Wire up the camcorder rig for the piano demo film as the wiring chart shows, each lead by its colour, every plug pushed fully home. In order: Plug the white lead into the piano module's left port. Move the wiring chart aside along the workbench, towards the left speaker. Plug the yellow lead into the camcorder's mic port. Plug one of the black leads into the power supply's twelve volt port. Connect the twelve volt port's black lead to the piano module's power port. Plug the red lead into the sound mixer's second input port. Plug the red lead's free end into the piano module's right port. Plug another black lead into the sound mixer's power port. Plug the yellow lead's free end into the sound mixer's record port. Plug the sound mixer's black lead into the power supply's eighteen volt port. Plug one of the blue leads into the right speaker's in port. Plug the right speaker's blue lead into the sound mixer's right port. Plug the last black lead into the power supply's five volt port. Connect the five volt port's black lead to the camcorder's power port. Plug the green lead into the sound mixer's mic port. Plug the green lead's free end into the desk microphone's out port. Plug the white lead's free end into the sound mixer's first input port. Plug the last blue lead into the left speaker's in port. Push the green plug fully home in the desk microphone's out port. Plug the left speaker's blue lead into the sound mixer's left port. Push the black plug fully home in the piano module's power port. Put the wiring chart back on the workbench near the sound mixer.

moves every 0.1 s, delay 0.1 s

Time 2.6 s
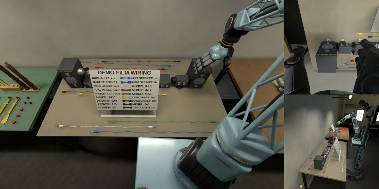C557 R606647390500600499400500506152t500408676i530590678m500590678r470590678e584513298 E503557

hold
Ri500503499r500503499
Ri500513494r500513494
Ri500520490r500520490
Ri500527483r500527483
Ri500521485r500521485
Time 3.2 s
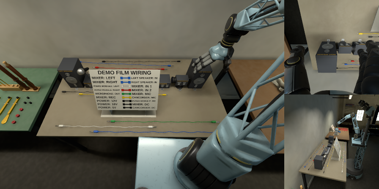C557 R606647390500600499400500506152t500407676i530611668m500590678r470611668e584513298 E503557

Ri500513490r500513490
Ri500507494r500507494
hold
Ri500501499r500501499
R500498500
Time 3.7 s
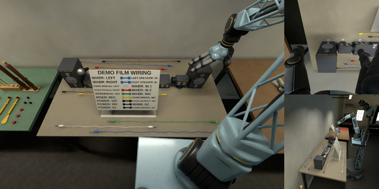C557 R606647390500600499400500506152t500407676i530624657m500590678r470624657e584513298 E503557

R500495500e500495500
R500489500e500489500
R500484500e500483501
R500480500e500480500
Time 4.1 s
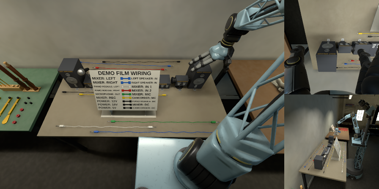C557 R606647390500600499400500506152t500407676i530625657m500590678r470625657e584511298 E503557

R500476500e499478499
R500473500e498478498
R500476500e499479498
R500481500e501480500
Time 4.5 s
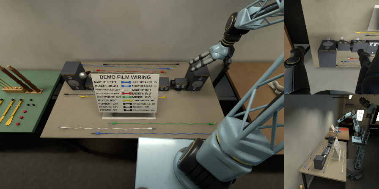C557 R606645391500600499400500506152t500407676i530625657m500590678r470625657e583511298 E503557

R500480500e500479500
R500479500e500479500
R500479500e500479500
R500479500e500479500
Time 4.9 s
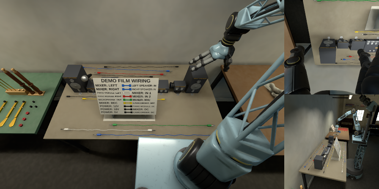C557 R606645390500600499400500506152t500407676i530625657m500590678r470625657e583512298 E503557

R500479500e500479500
R500479500e500479500
R500479500e500479500
R500480500e501479500
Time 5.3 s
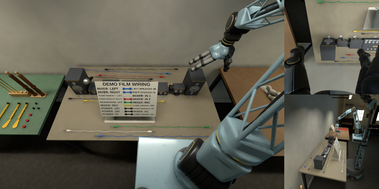C557 R606645391500600499400500506152t500407676i530625657m500590678r470625657e583511298 E503557

R500479500e500479500
R500479500e500479500
R500479500e500479500
R500480500e500479500
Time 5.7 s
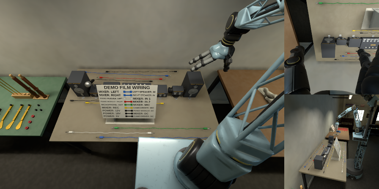C557 R606645391500600499400500506152t500407676i530625657m500590678r470625657e583511298 E503557

R500479500e500479500
R500479500e500479500
R500480500e500479500
R500483500e501480502
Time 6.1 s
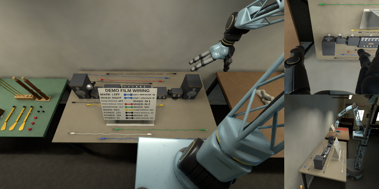C557 R606645391500600499400500506152t500407676i530625657m500590678r470625657e583511298 E503557

R500488500e502483503
R500493500e502490502
hold
hold
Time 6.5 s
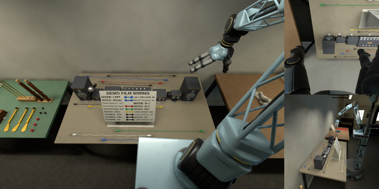C557 R606648391500600499400500506152t500407676i530625657m500590678r470625657e584513299 E503556

R497498501
R495496504
R491493507
R488490509499500500500
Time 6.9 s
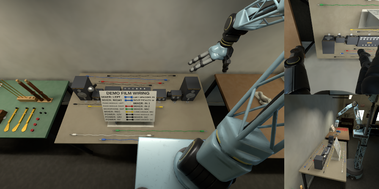C557 R605647391500600499400500506152t500407676i530625657m500590678r470625657e583513299 E503557

R484486511
R481483513499500500500
R477480517499500500500
R474477519498500500500
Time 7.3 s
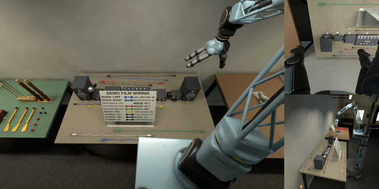C557 R598640397500600498400500506152t500407676i530625657m500590678r470625657e580512301 E503557

R471474521497500501500
R470471522
R470470523498500500500
R469470523497499500500
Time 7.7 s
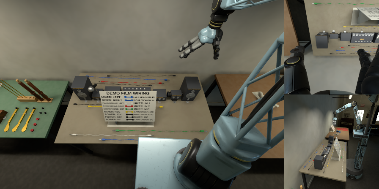C557 R585628406500600495400500506152t500407676i530625657m500590678r470625657e577513305 E503557

R468470523497499501500
R469470523497500501500
R472472521
R474475520498500500500
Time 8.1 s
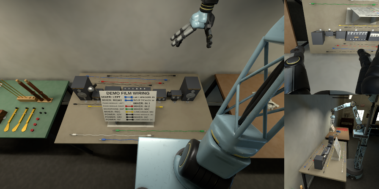C557 R572615416499600491400500505152t500407676i530625657m500590678r470625657e574516312 E503557

R477477517498500500500
R481481515498500500500
R485485511
R488488509499500500500
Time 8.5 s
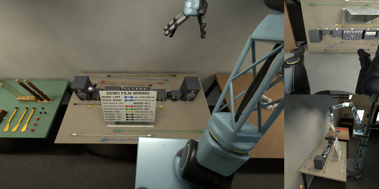C557 R563606423500599488400500505152t500407676i530625657m500590678r470625657e572519318 E503557

R491491506
R494494505
R497497502
hold
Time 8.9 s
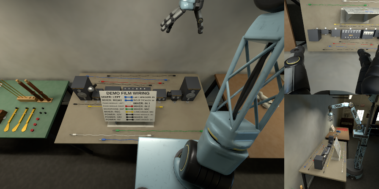C557 R559602426500599488400500506152t500407676i530625657m500590678r470625657e571520320 E503557

hold
hold
E498507
E493526
E488546
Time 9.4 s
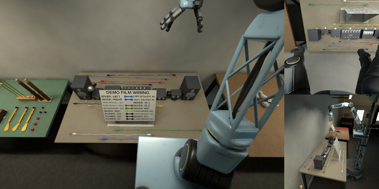C559 R557602426500599488400500505152t500407676i530625657m500590678r470625657e570519321 E503558

E487551
E491537
hold
R500499500499500500500
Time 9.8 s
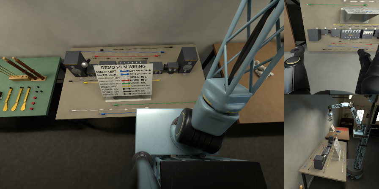C569 R549599432500599488400500500152t500407676i530625657m500590678r470625657e566516327 E500568

hold
hold
hold
hold
hold
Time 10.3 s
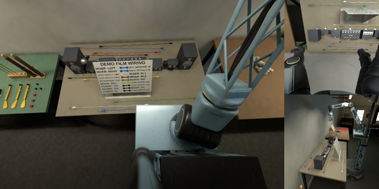C569 R548598432500599487400500500152t500407676i530625657m500590678r470625657e566516328 E500569

B500500495
B501500486
B502500476
R503501500 B502500468
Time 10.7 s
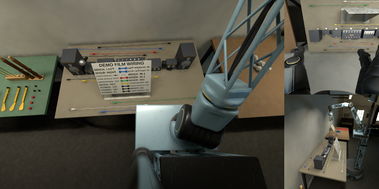C569 R548598432501599487400501500152t500407676i530625657m500590678r470625657e566516328 E500569

B503500459
B504500451
R501499500 B504500444
R502500501 B504500438
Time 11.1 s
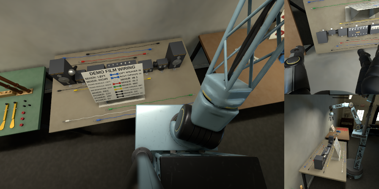C569 R549598432500599487400500500152t500407676i530625657m500590678r470625657e564516328 E500569

B505500433
B505500429
B505500426
B505500423
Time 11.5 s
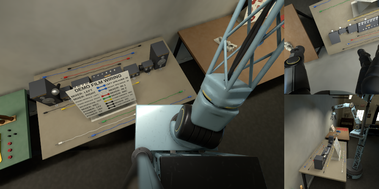C569 R549598432500599487400500500152t500407676i530625657m500590678r470625657e566516328 E500569

R501499499 B506500422
B506500423
B506500425
B505500428
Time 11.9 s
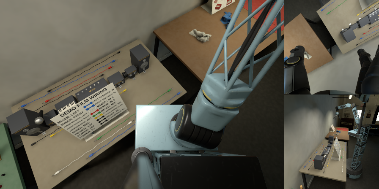C569 R549598432500599487400500500152t500407676i530625657m500590678r470625657e564516328 E500569

B505500431
B505500436
B504500442
R499500500 B503500449
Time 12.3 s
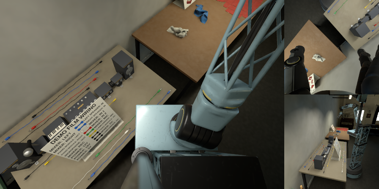C569 R549598432500599487400500500152t500407676i530625657m500590678r470625657e566516327 E500569

B503500457
B503500465
R498500500 B502500473
B502500483
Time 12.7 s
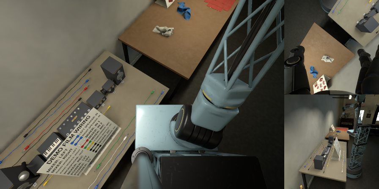C569 R549598432500599487400500500152t500407676i530625657m500590678r470625657e566516327 E500569

R498500499 B501500492
R498500500 B497500499
B489500504
B480500508
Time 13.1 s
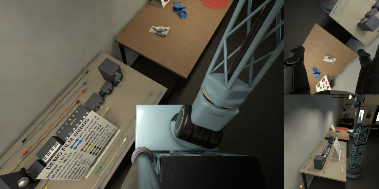C569 R548599432500599486400500500152t500407676i530625657m500590678r470625657e566516327 E500569

B471500511
B462499514
B454499516
B448499516
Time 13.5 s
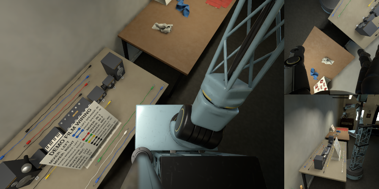C569 R548599432500599486400500500152t500407676i530625657m500590678r470625657e566516327 E500569

B442499517
B437499519
B433499520
R499499499 B431498521
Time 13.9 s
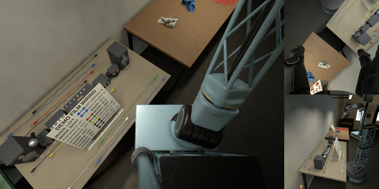C569 R549598432500599487400500500152t500407676i530625657m500590678r470625657e566516328 E500569

B430498521
B430499519
B432499519
B434499520
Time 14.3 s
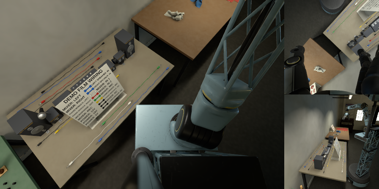C569 R548598432500599487400500500152t500407676i530625657m500590678r470625657e566516328 E500569

B438499519
R501501500 B443499517
B449499515
B456499513
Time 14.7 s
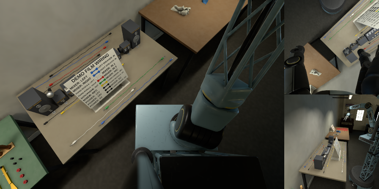C569 R549598432500599487400500500152t500407676i530625657m500590678r470625657e566516328 E500569

R500500501 B465499510
B473499507
B482500504
B491500502
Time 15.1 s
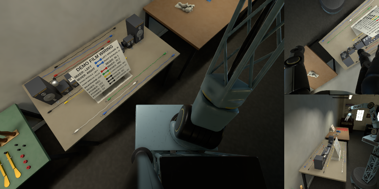C569 R549598432500599487400500500152t500407676i530625657m500590678r470625657e566516328 E500569

B500500504
B507500512
B514500523
R498500501 B520500534
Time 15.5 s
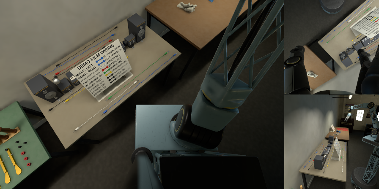C569 R548598432500599487400500500152t500407676i530625657m500590678r470625657e566516328 E500569

R498500501 B526501543
R498501501500499500500 B531501552
B536502559
R499500500 B540502566
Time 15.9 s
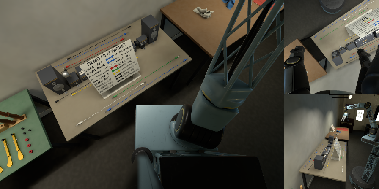C569 R548598432500599487400500499152t500407676i530625657m500590678r470625657e567516325 E500569

B543502570
B544503573
R499500500 B545503576
B546503575
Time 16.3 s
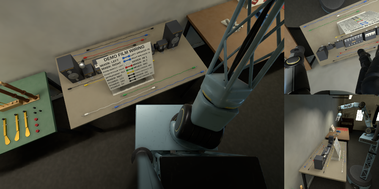C569 R548598432500599487400500499152t500407676i530625657m500590678r470625657e566516328 E500569

B545503573
B543503571
B540502566
B536502559
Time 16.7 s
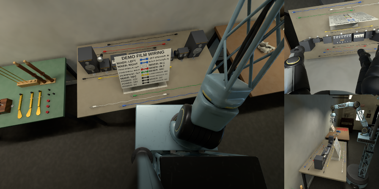C569 R548598432500599487400500499152t500407676i530625657m500590678r470625657e566516328 E500569

R501499499 B532502553
R501499499 B527501544
B521501533
R502500499 B515501524
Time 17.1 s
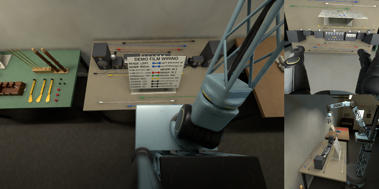C569 R548598432500599487400500499152t500407676i530625657m500590678r470625657e566516327 E500569

R502499498 B509500514
R502499499
hold
hold
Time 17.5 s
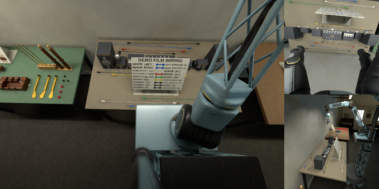C569 R548598432500599487400500499152t500407676i530625657m500590678r470625657e566516328 E500569

hold
R500501500500501500500
hold
hold
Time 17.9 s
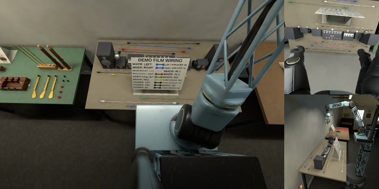C569 R549598432500599487400500500152t500407676i530625657m500590678r470625657e566516328 E500569

hold
hold
R498506500t500503500m500497500
R496513500t500507500m500494500
R493524501t500509500m500491500
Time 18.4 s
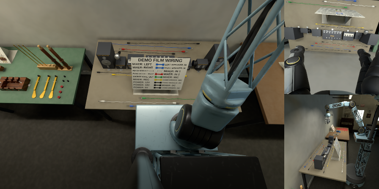C569 R548600432500599487400500500152t500410676i530625657m500588678r470625657e566516328 E500569

R490534502t500510500m500490500
R486544501t500510499m500490499
R484548502t500508499m500490499
R484551502500501500500t500507500m500490500
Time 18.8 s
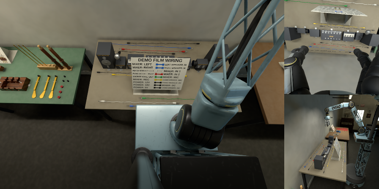C569 R543616432500599486400500500129t500422676i530625657m500574678r470625657e565519333 E500569

R485551501t500506500m500490500
R485551501t500507500m500489500
R484551501t500508500m500489500
R483552501t500508499m500489500
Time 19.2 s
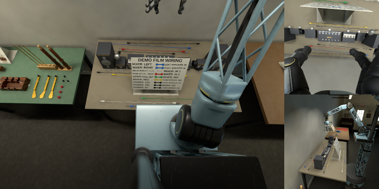C569 R537638433500599486400501501108t500430676i530625657m500561678r470625657e564526342 E500569

R484551502t500508499m500489500
R485551502501501500500t500508500m500489500
R485551502t500509500m500489500
R484551501t500509500m500489500
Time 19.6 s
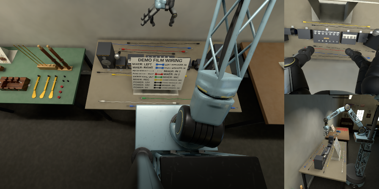C569 R530658434500599486400501502089t500437676i530625657m500550678r470625657e562532349 E500569

R484551501t500510500m500489500
R485551501t500509500m500495500
R484551502501501501500t500510500m500495500
R484551502t500510500
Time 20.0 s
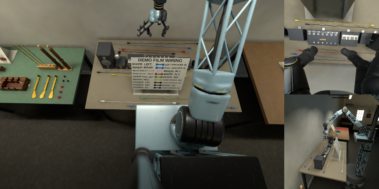C569 R523683435500599486400500502065t500449676i530625657m500538678r470625657e557545362 E500569

R485550502t500511500
R487545501t500503500m500495499
R488538501501500500500t500511498i500495504m500480495r500495504
R492527501t500502500i500499500m500501500r500499500
